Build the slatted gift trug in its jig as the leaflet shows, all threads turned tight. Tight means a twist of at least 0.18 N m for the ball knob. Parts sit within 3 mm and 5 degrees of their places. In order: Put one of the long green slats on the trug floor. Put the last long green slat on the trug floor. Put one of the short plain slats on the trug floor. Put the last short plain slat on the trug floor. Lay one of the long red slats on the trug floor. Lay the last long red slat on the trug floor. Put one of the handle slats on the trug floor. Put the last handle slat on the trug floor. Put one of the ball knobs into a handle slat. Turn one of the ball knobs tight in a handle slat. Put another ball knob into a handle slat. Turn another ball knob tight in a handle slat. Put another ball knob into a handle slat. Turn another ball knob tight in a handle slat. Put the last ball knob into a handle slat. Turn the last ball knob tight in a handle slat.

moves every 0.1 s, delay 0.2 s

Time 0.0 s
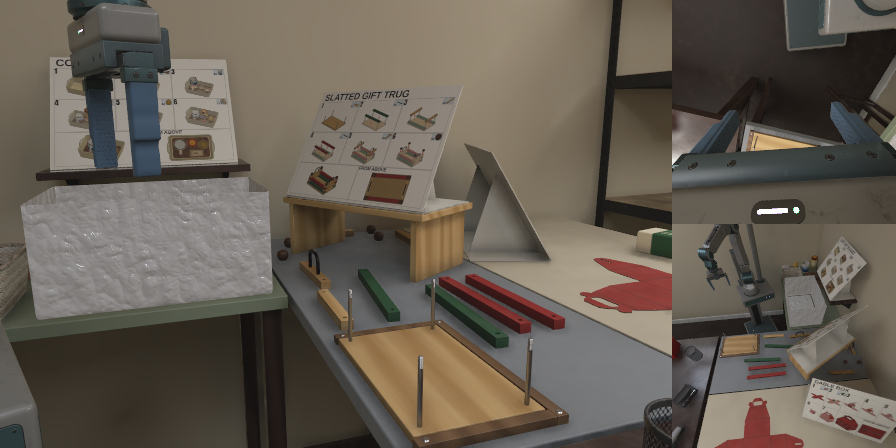C512 R454510370500600500439500579110e368439376

hold
R500497500
R500490500e500491500
R500482500e500482500
R500478500e500477500
R500481500e500479500
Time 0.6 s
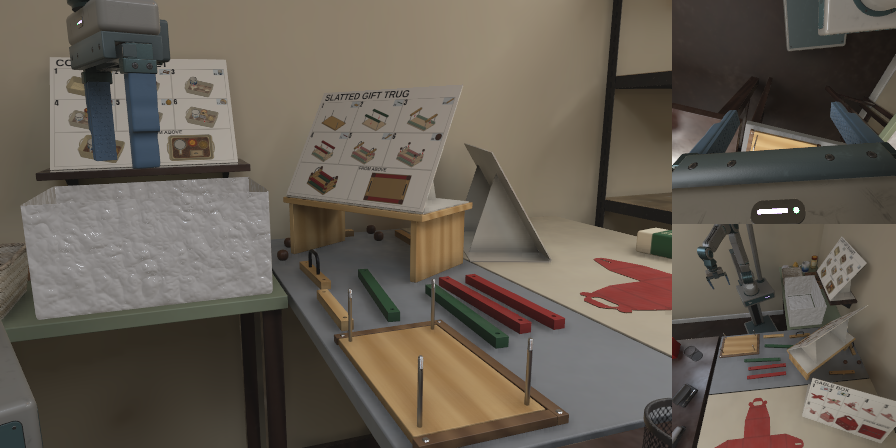C512 R454507370500600500439500579110e367438376

R500488500e500485500
hold
hold
hold
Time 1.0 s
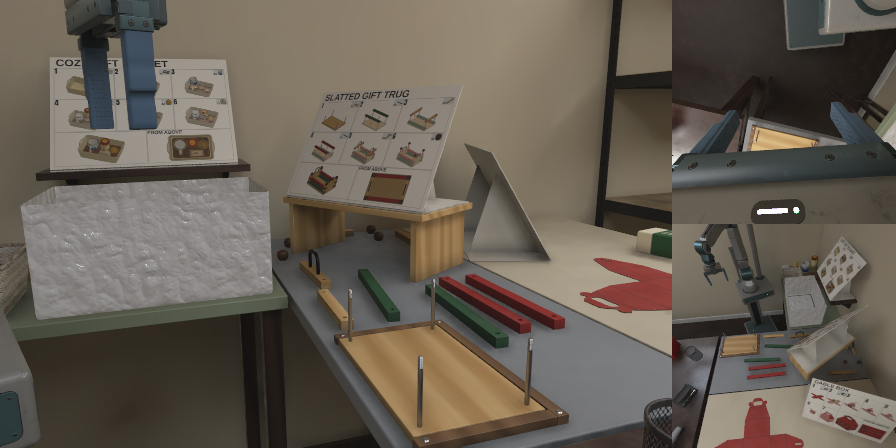C512 R454501370500600500439500579110e368429376

R500499500
hold
R502497505500499500500
R506492516500496500500
R510495528500494500500
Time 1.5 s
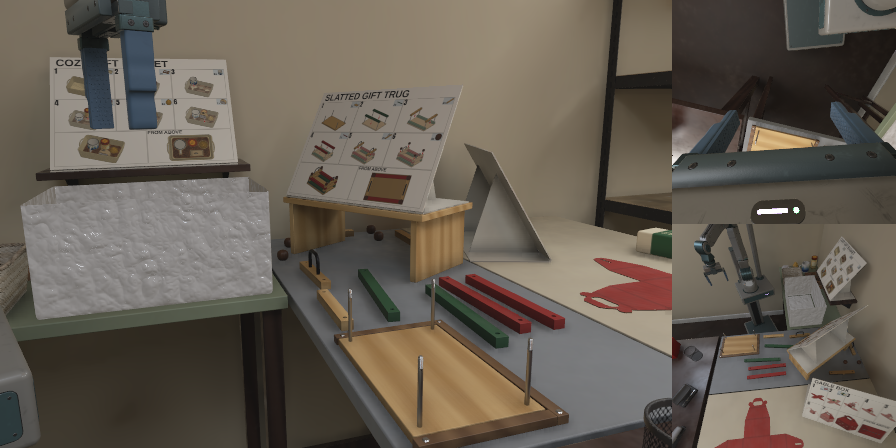C512 R454501370500600500439500579110e368429376

R513508538500491500500
R515521543500489500500
R516526544500488500500
R516527544500487500500
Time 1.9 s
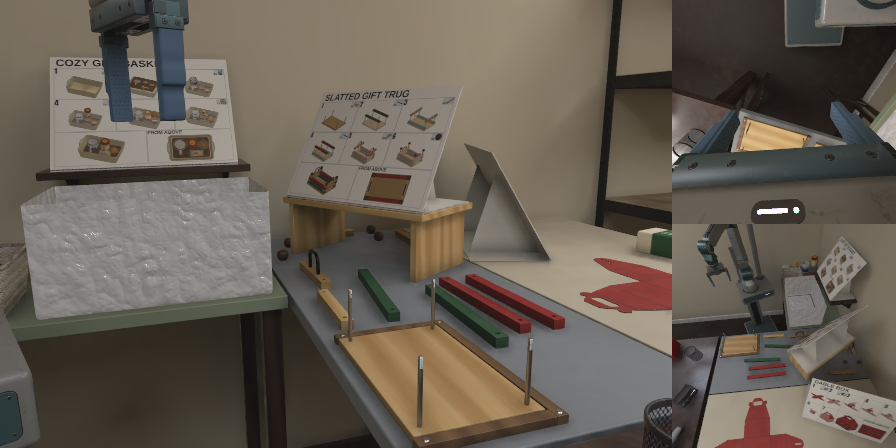C512 R458500380500600500432500574110e371429378

R515528544500486500500
R514528544500486500500
R515528544501486500500
R515527543501486500500
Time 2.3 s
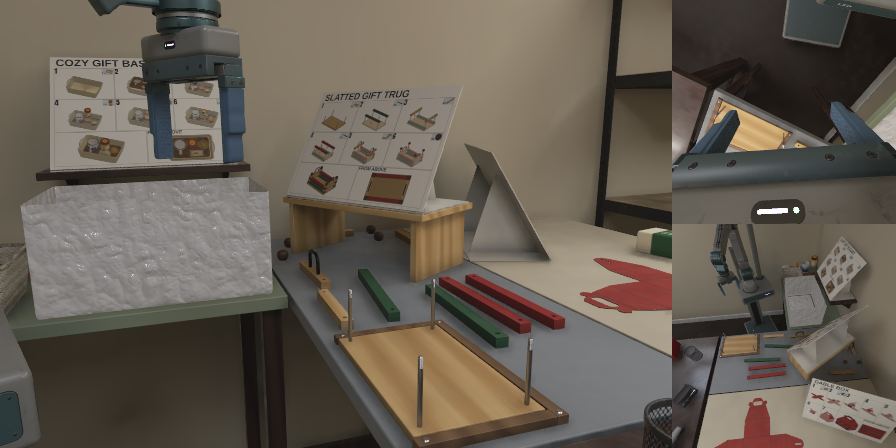C512 R464512398500600500420500560110e382428385

R515528543500486499500
R515528543500487499500
R515527544500488499500
R515527542501489500500
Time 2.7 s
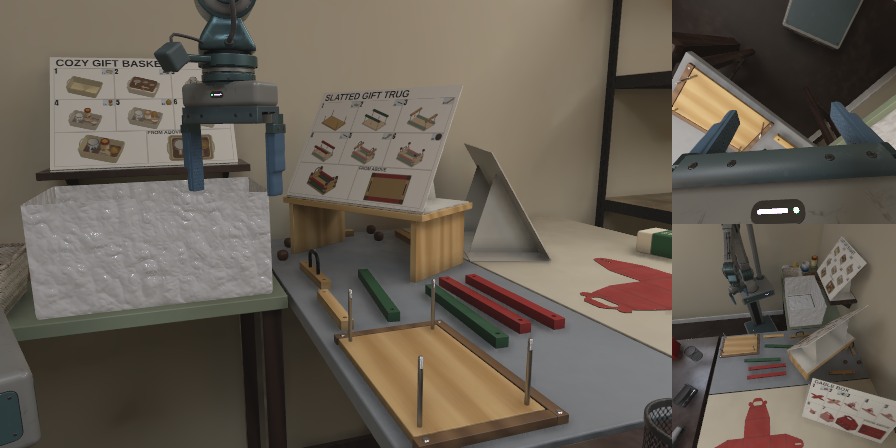C512 R471523416499600500409500542110e394429395

R514526540501491500500
R511520531500494500500
R506510516500497499500
hold
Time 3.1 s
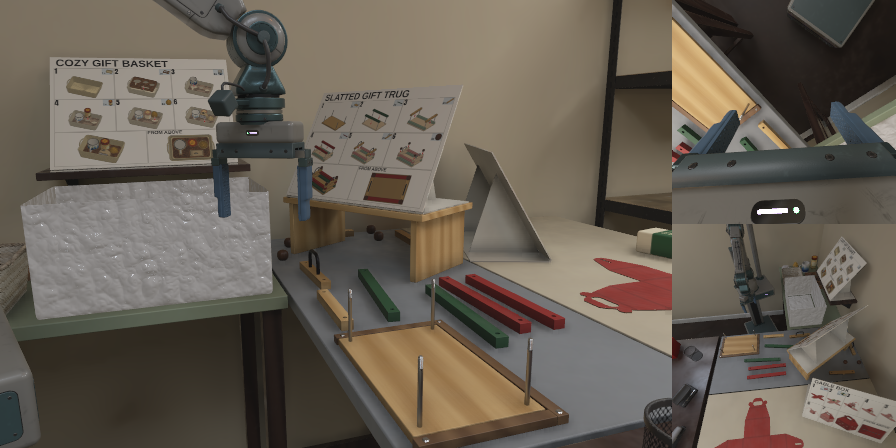C512 R477535434499600500404500528110e406433407

R499499499
hold
B500500498
B500500492
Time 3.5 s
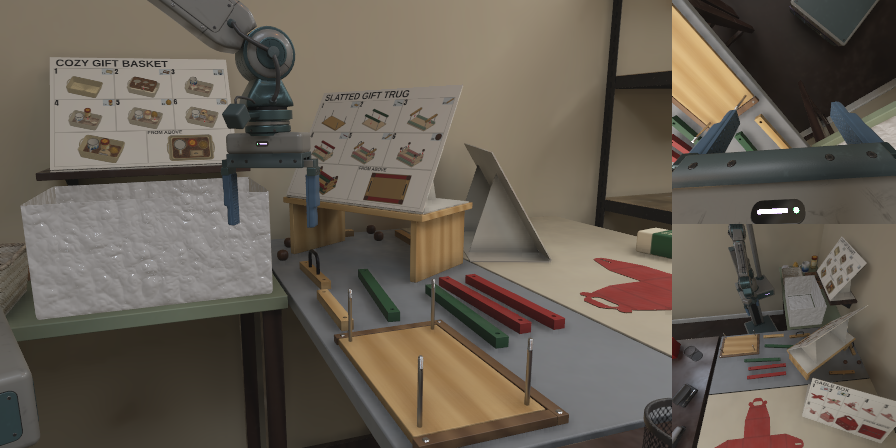C512 R478537438500600500403500525110e408435409

B500500482
B500500470
R501500499 B500500460
B500500451
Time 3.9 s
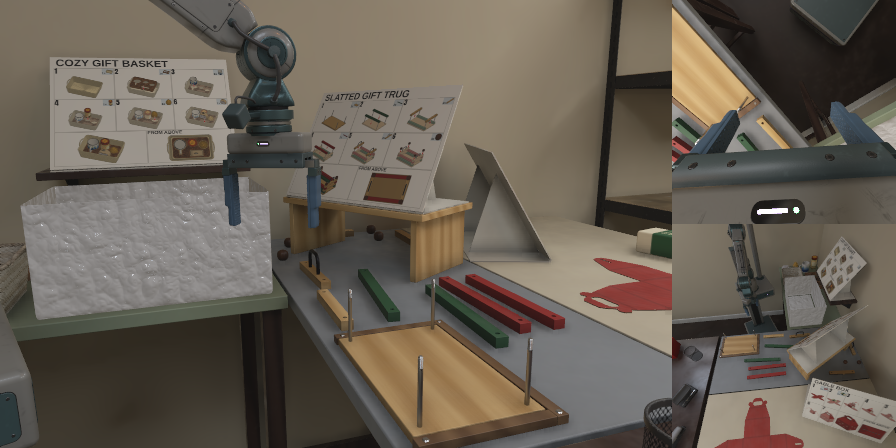C512 R479537436500600500404500527110e408435408

B500500443
B500500436
R501500499 B500500429
B500500424
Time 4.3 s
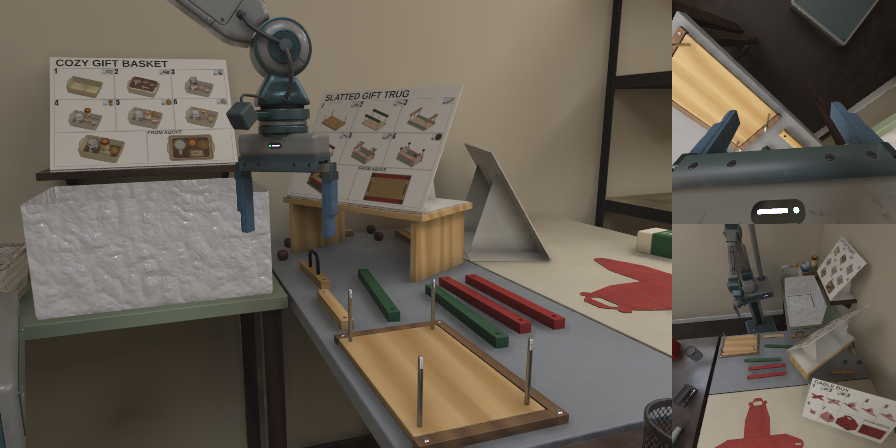C512 R486537420500600500408500540110e412435403

R500500499 B500500419
B500500416
B500500414
B500500414
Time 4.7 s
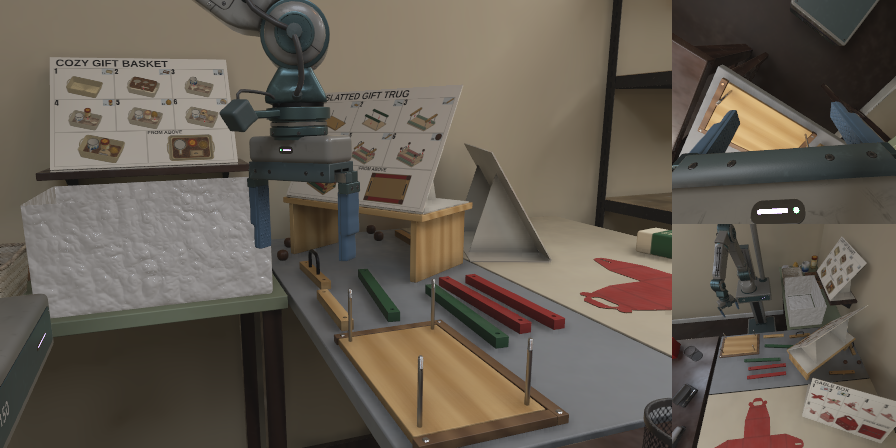C512 R492537394500600500419500558110e416435393

B500500415
B500500417
B500500420
B500500425
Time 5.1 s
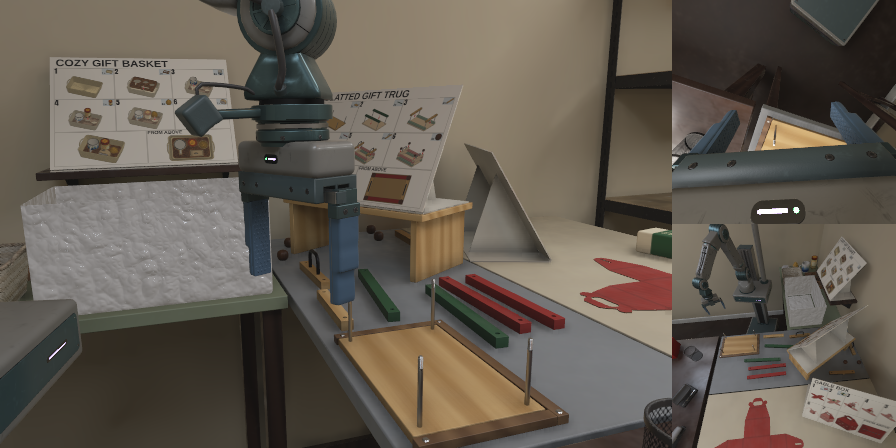C512 R492537363500600500435500576110e418435381

B500500431
B500500439
B500500447
B500500456
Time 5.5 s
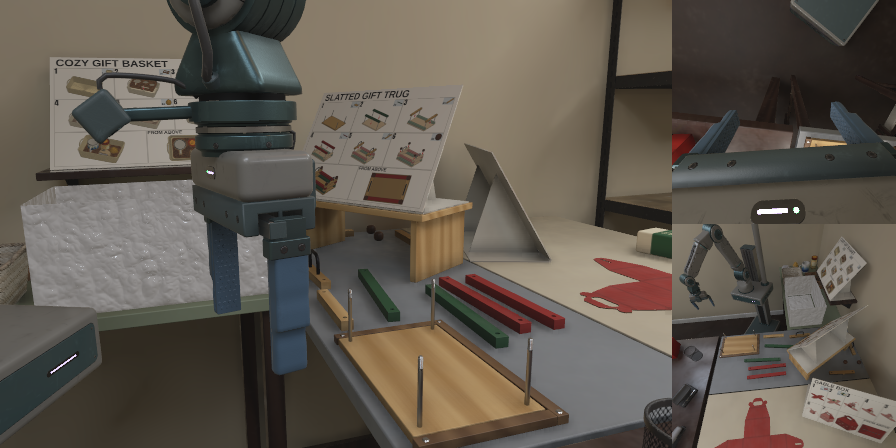C512 R486537337500600500453500588110e417435370

R500500501 B500500465
B500500475
B500500486
R501500501 B502500495
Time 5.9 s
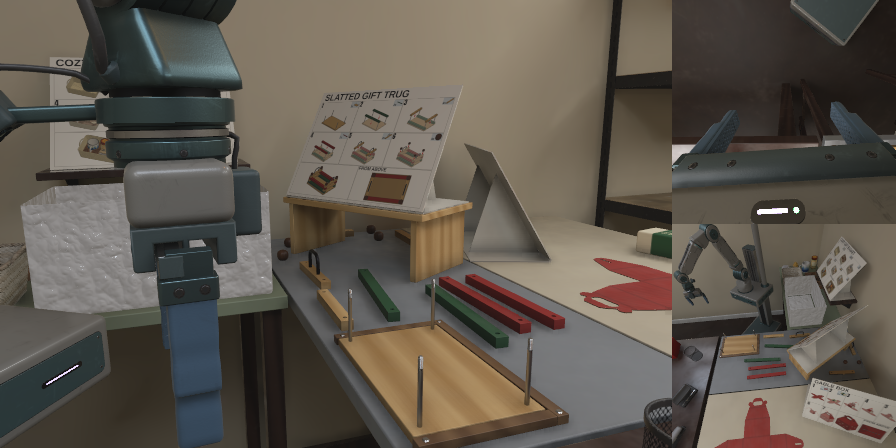C512 R479537321500600500465500594110e416435363

B510500500
B523500501
B537500501
B549500501
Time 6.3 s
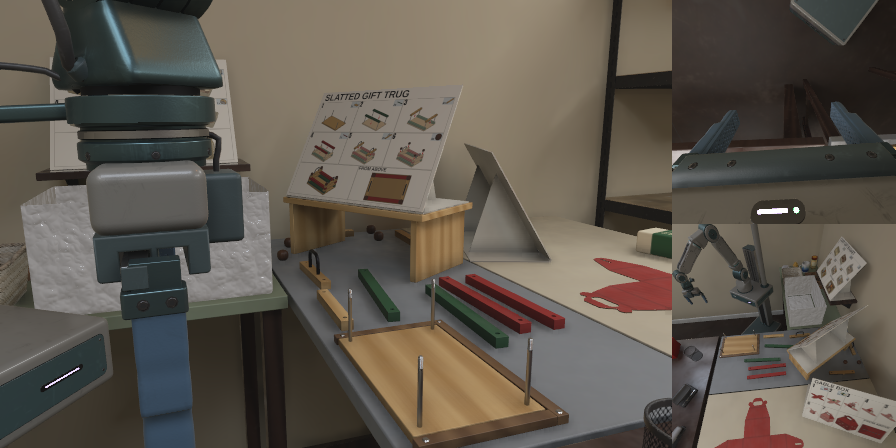C512 R478537318500600500468500595110e417435361

R501500500 B557500500
B563500500
B565500500
B564500500
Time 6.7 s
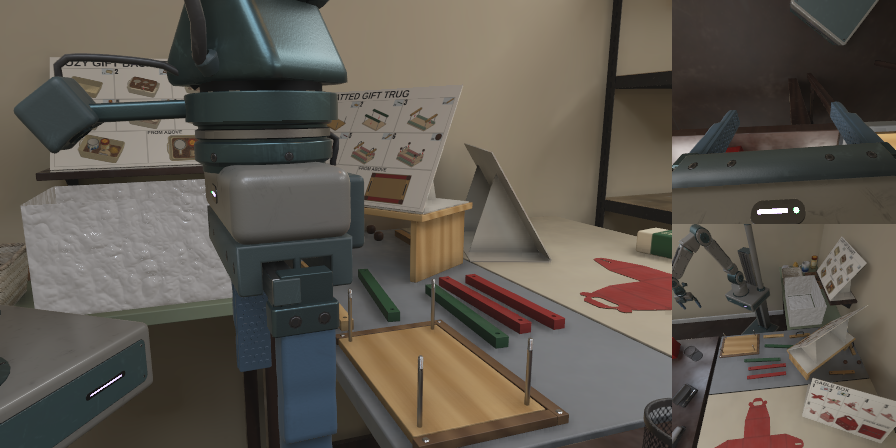C512 R496537312500600500468500595110e434435355

B560500500
B553500500
B542500500
B529500500
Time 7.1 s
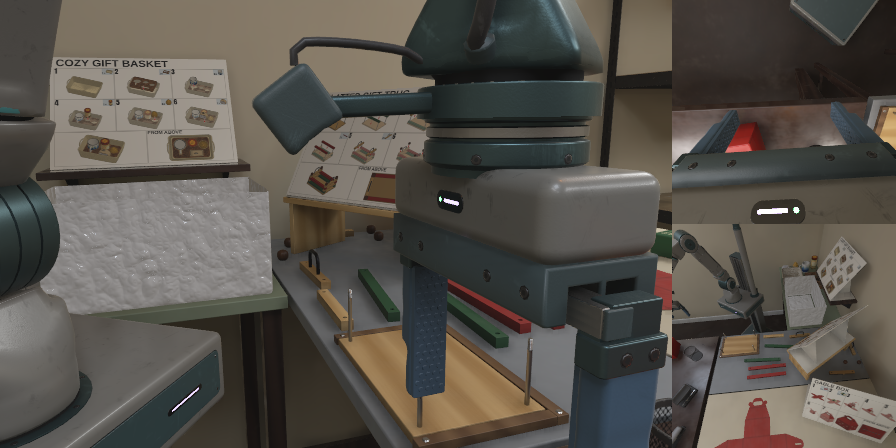C512 R522537304500600500468500595110e459435347

B515500500
B505500502
B500500507
B499500516
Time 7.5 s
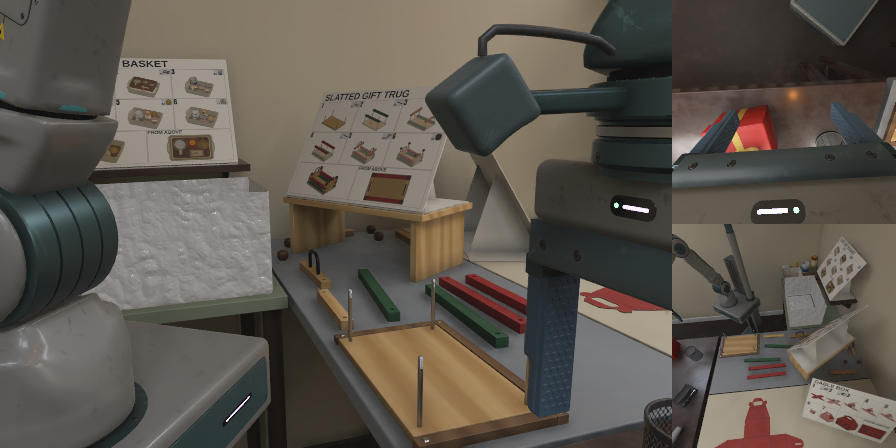C512 R534537299500600500468500595110e471435343

B500500525
B500500533
B501500539
R500500501 B501500546
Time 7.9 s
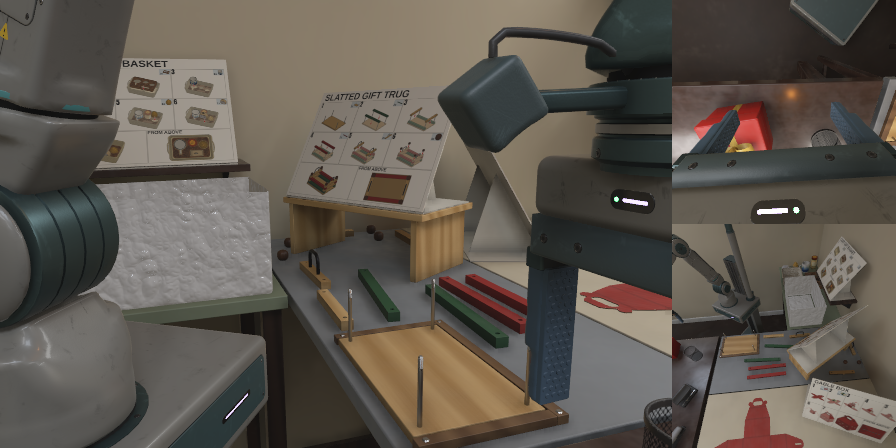C512 R536537304500600500464500593110e472435344

B501500552
R501500501 B501500559
R500500500500499500500 B501500564
R500500500 B501500570
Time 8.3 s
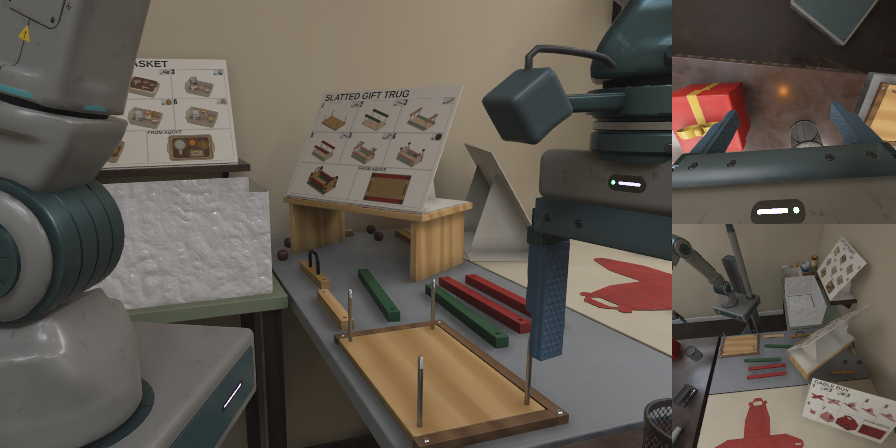C512 R543537319500600500453500588110e474435351

B501500575
B501500579
R500500501 B501500582
B501500585
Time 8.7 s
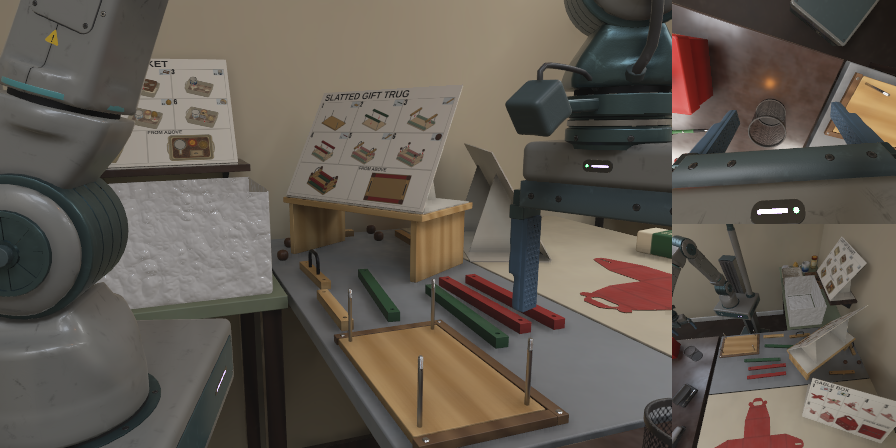C512 R549537342500600500436500577110e475435360

B501500588
B501500589
B501500589
B501500589
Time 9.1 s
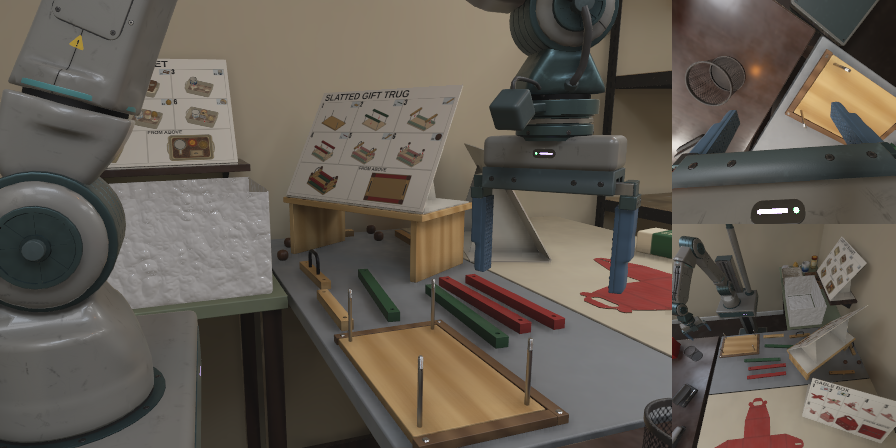C512 R550537373500600500419500559110e474435373

B501500589
B501500587
B501500584
B501500581
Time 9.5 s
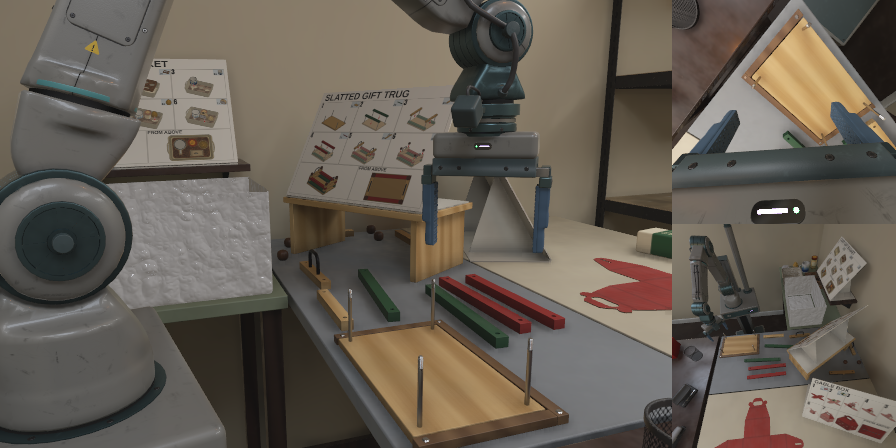C512 R543537404500600500407500537110e469435385

B501500578
B501500574
B501500568
B501500562
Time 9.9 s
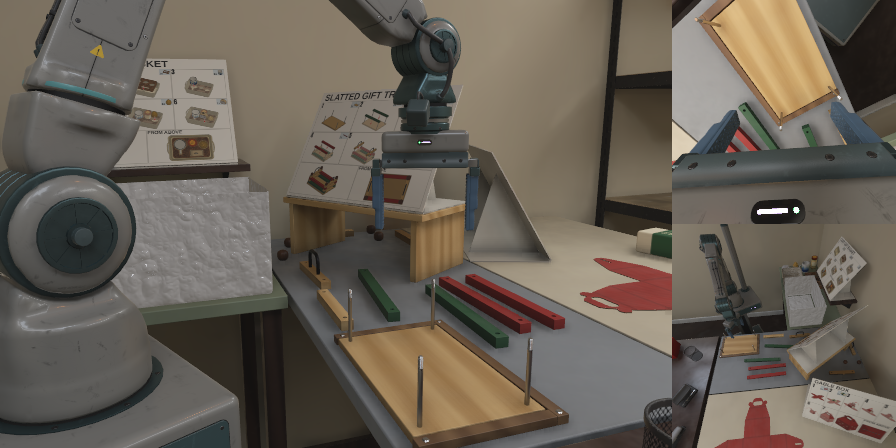C512 R530537430500600500401500514110e463435394

B501500556
R501500499 B501500550
B501500543
B501500535
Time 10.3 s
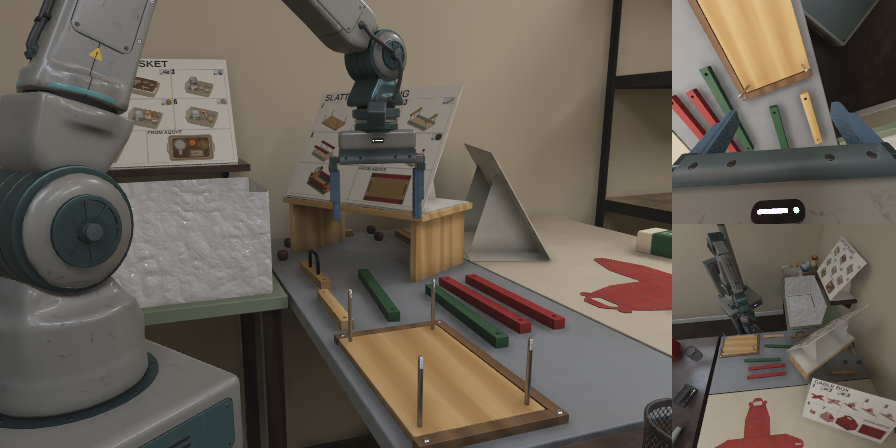C512 R515537448500600500400500496110e456435401

B500500528
B500500520
B500500512
R501500499500501500500 B502500505
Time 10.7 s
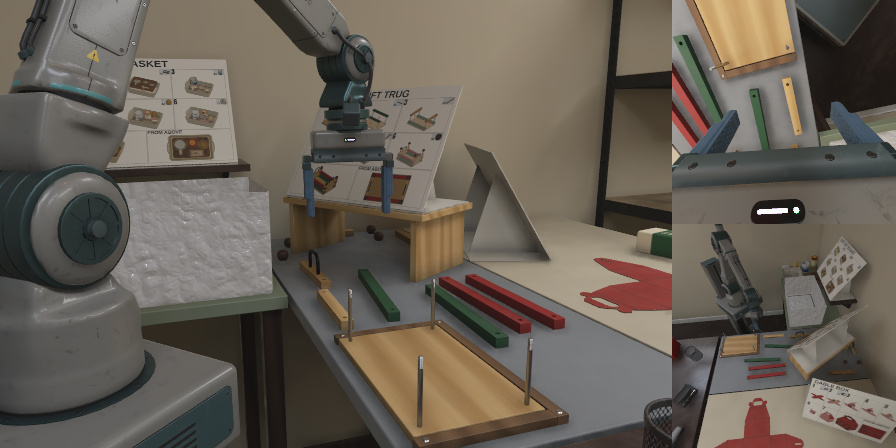C512 R506537458500600500401500485110e452435404

B511500501
B526500499
B539500499
B541500500
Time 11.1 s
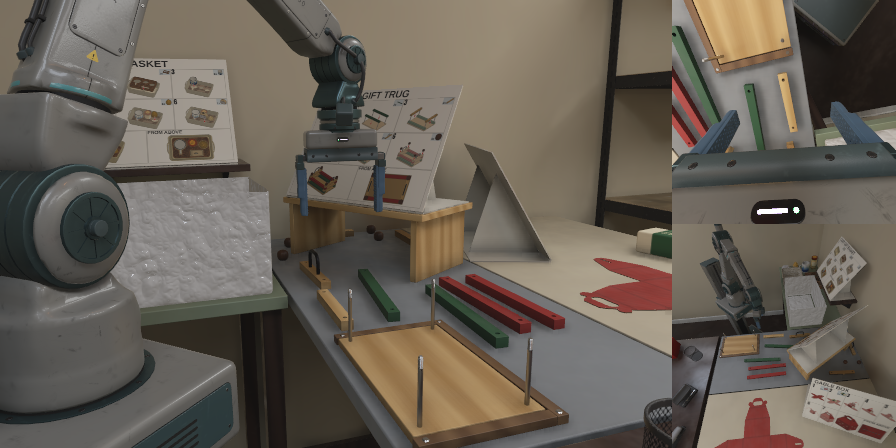C512 R504537460500600500401500484110e451435406

R500500501 B532500500
hold
hold
hold
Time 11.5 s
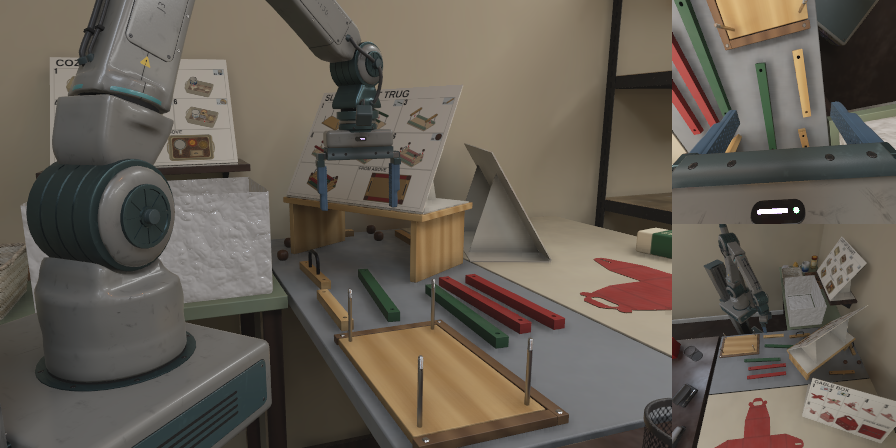C512 R512538474500600500401500484110e459435419

hold
hold
hold
hold
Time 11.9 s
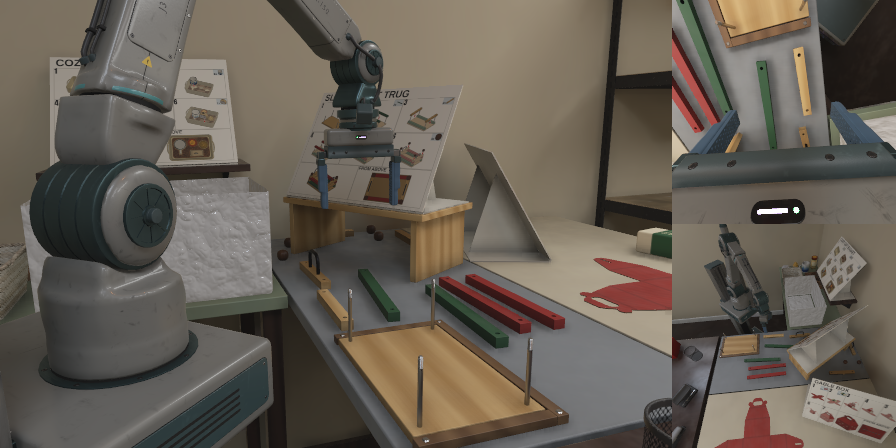C512 R512537474500600500401500484110e459435420

R504504505
R508511511500500500460
R511526515500500500460
R512539515500500500460
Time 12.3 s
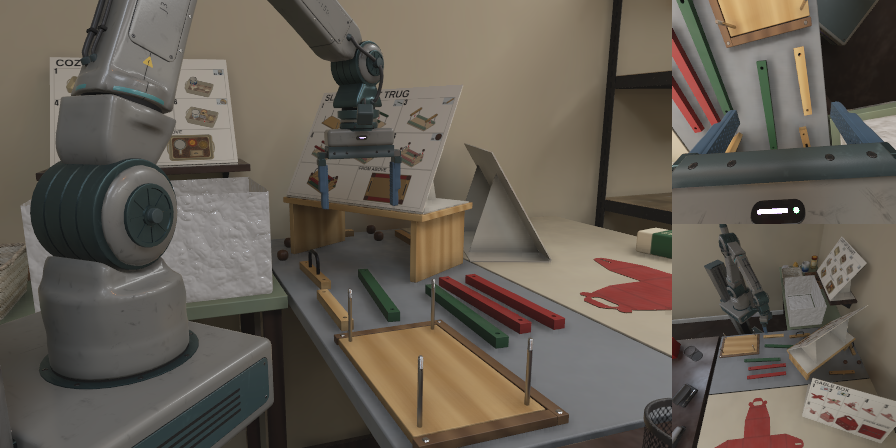C512 R512538475500600500401500484110e459435420

R512547514500501500469
R511549514
R511547514
R511545514
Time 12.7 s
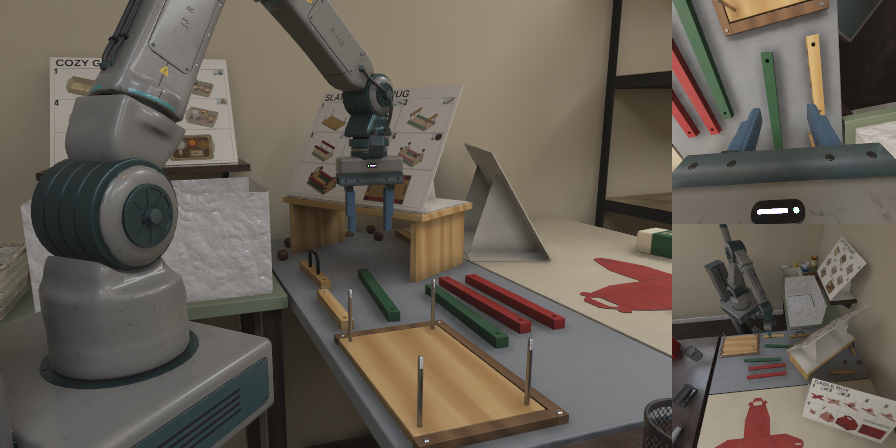C512 R517552481500600500401500485046e466442432

R509539512
R506530509
R503516504
R502505501
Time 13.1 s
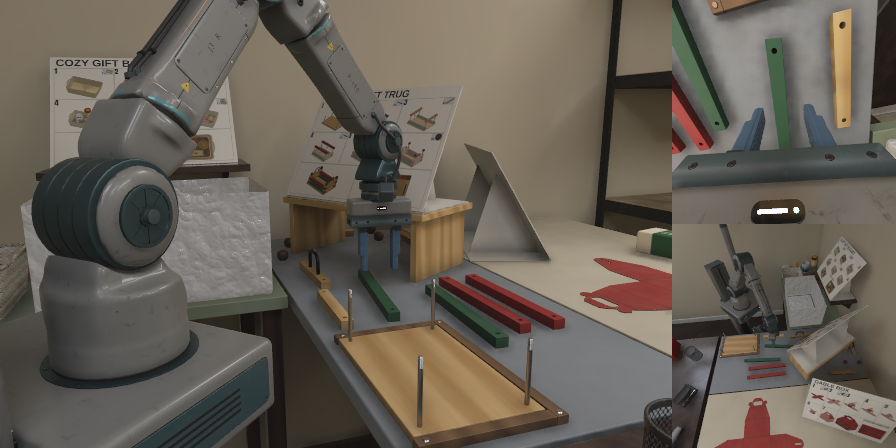C512 R521570487500600500401500485046e474452443

R500500500
hold
hold
R500500500
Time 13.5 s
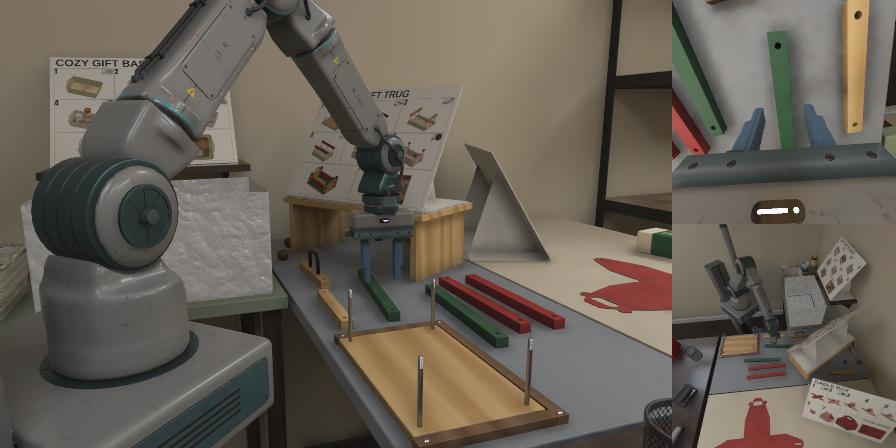C512 R522575488500600500401500485046e476455445

R501507500
R501521500
R501529500
R501527500
R501518500
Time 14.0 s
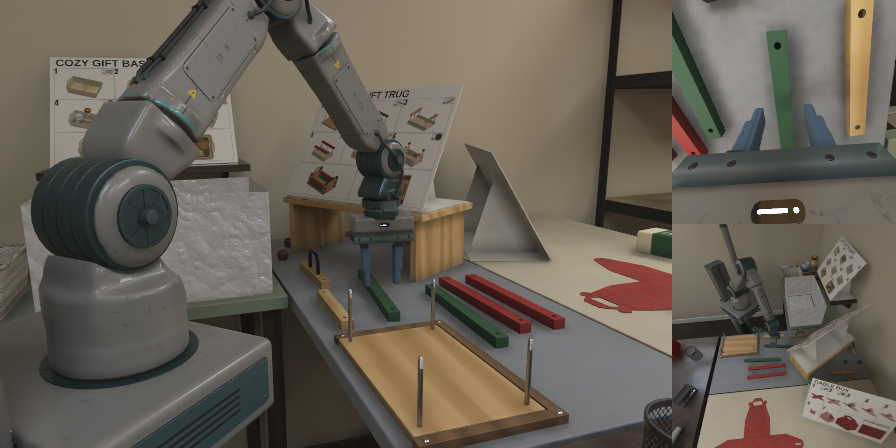C512 R522578488500600500401500485046e478457446

hold
hold
hold
R499500500500500500460
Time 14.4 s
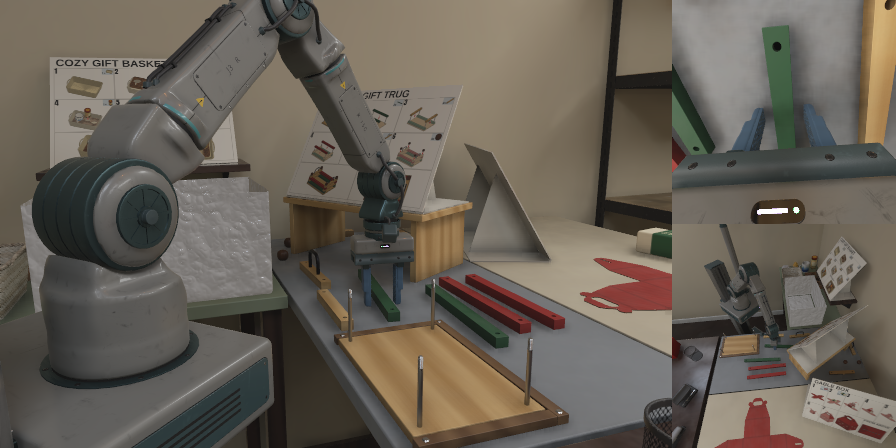C512 R523586488500600500401500485046e481461449

R500500500500500500460
R500500500500500500462
hold
hold
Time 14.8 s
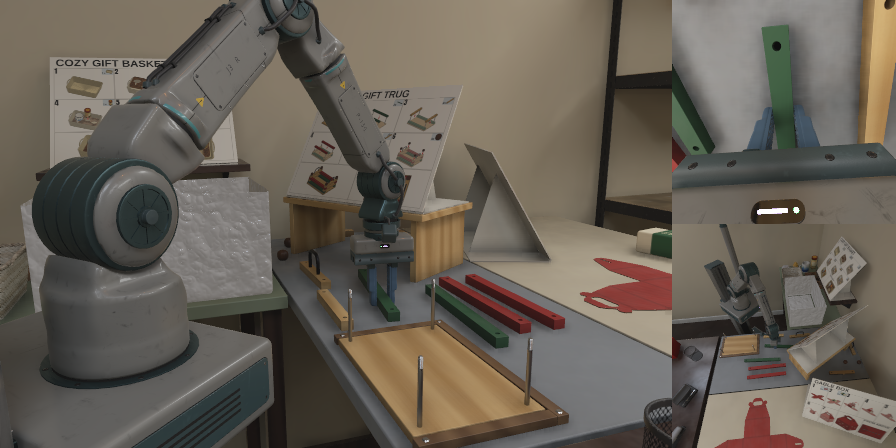C512 R523586488500600500401500485021e481461449

hold
R500483500
R500465500e486481488
R501450499500499500500e482475482
R502447496500498500500e484475479
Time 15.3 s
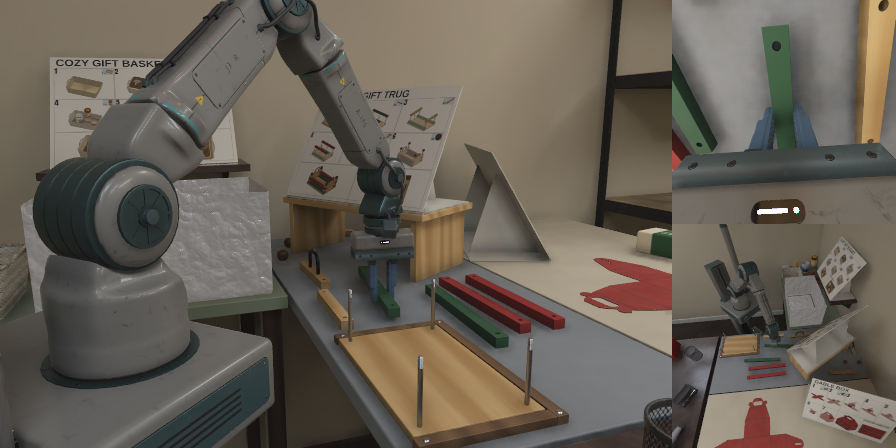C512 R523582488500600500401500485021e480460449

R508451485500498500500
R514459472500498501500
R520474460500498501500
R523486454500498500500
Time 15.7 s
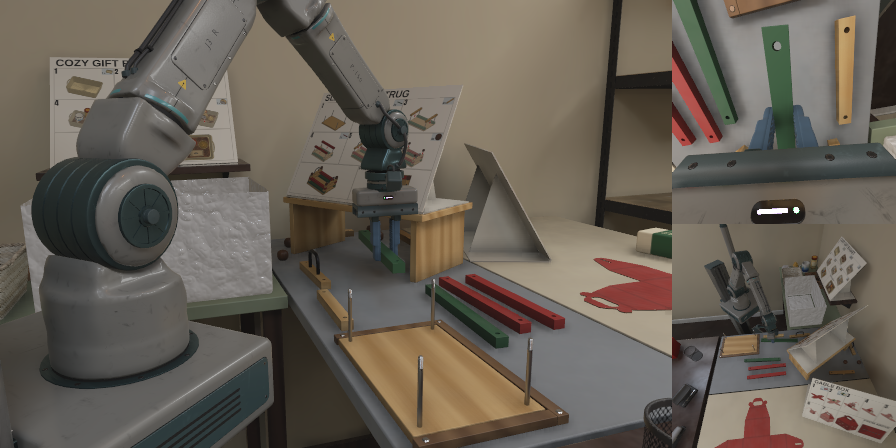C512 R524562484500600500402500482021e473449440

R524496451499497500500
R525499450
R526500449500498500500
R525500449500497500500
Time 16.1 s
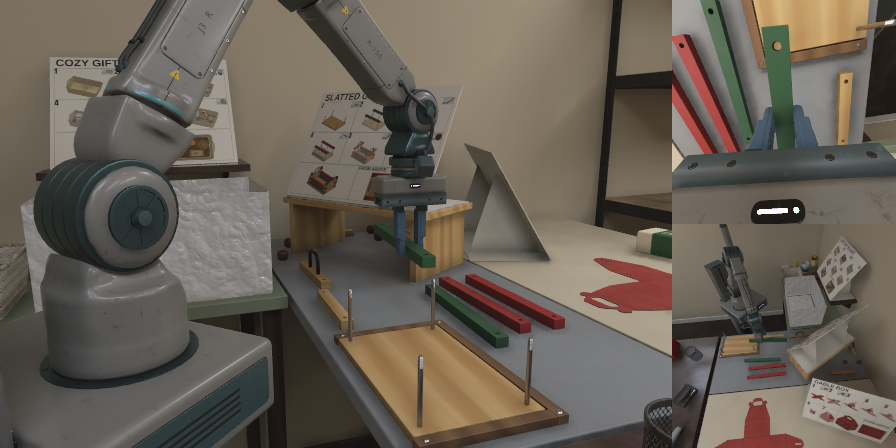C512 R534556465500600500402500479021e475444429

R525500450500497500500
R524501450500498500500
R525501450500498500500
R525500450500498500500
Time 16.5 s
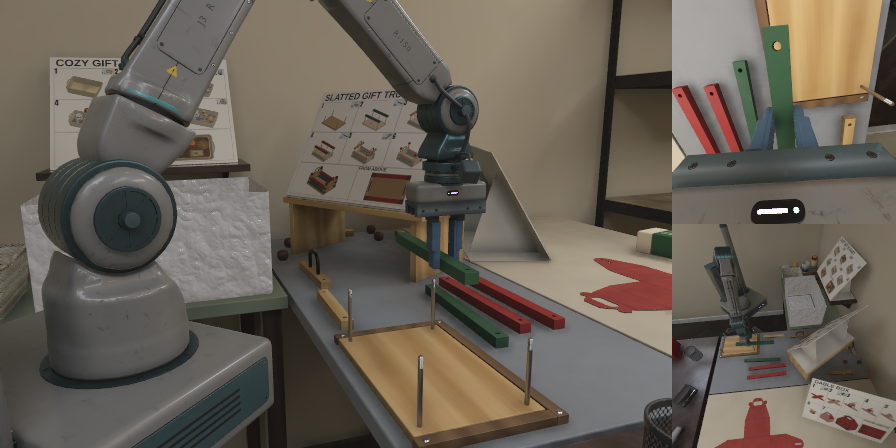C512 R544557444500600500403500475021e481442420

R525500450500498500500
R524500452500498500500e514504486
R520500459
R516500468499499500500
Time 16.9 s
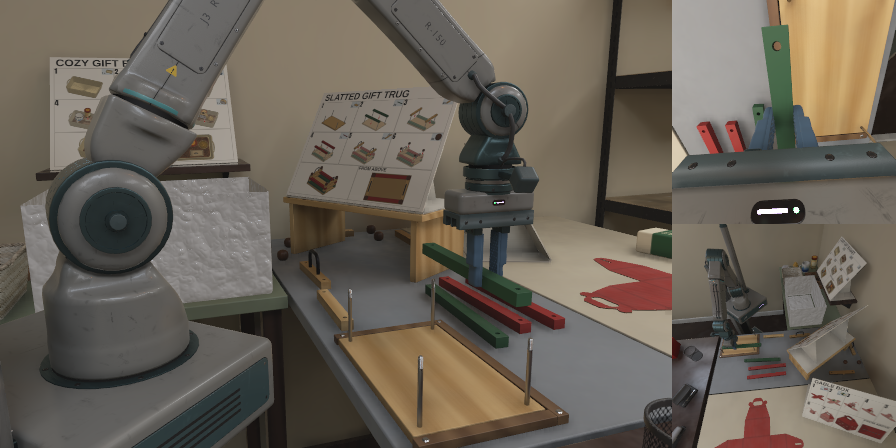C512 R554557423500600501404500472021e487443412

R509500482
R503500493
hold
hold
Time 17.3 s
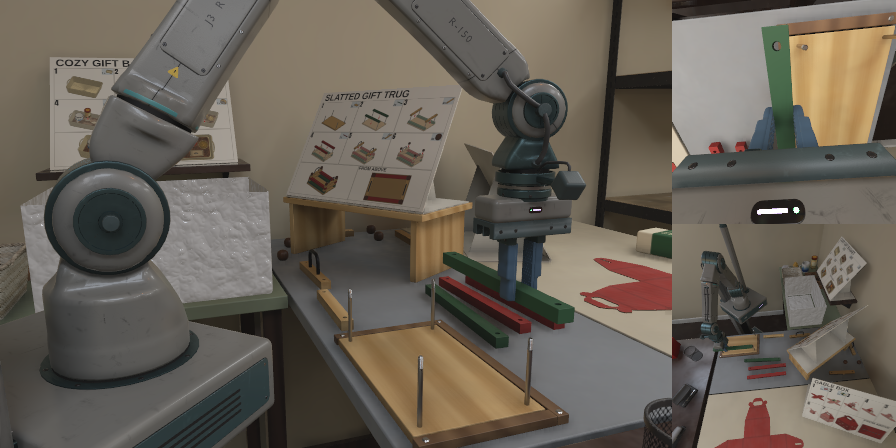C512 R560557412499600500404499471021e491444408

R493501499
R485504498501499500500
R481505498
R483505498
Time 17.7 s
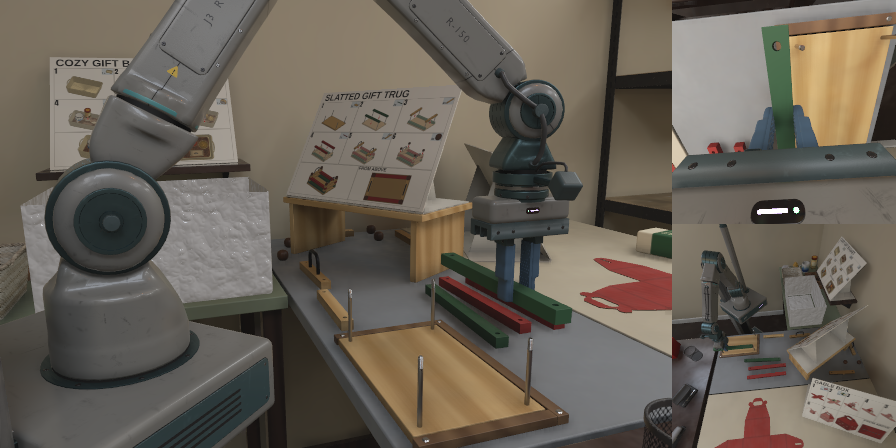C512 R558557411500600500404500471021e490444408

R490505499
R495505499
R498506500
R499506500
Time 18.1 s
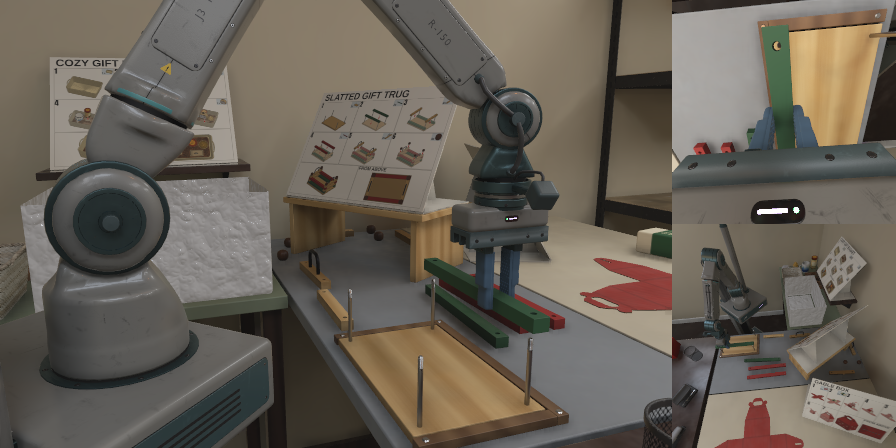C512 R552560411500600500405500470021e488442407

R500507500
R500507500
R500505500
hold
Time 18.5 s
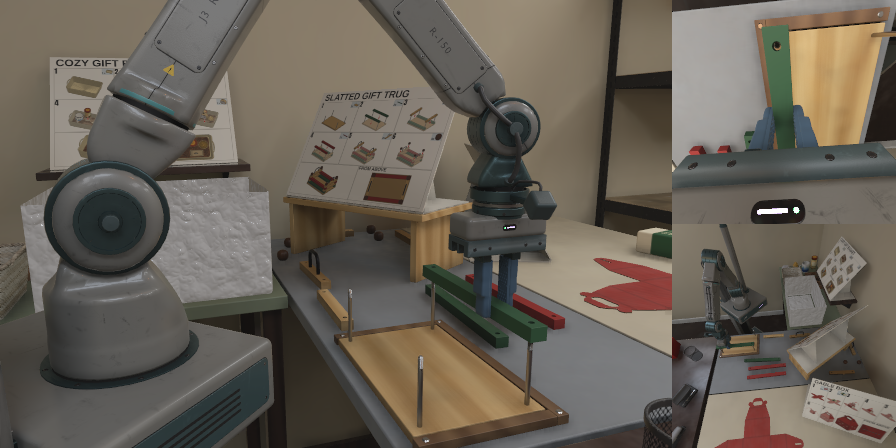C512 R552563411500600500404500470021e489443407

hold
hold
R499501500499500497500
R499502500498500495500
R498506500
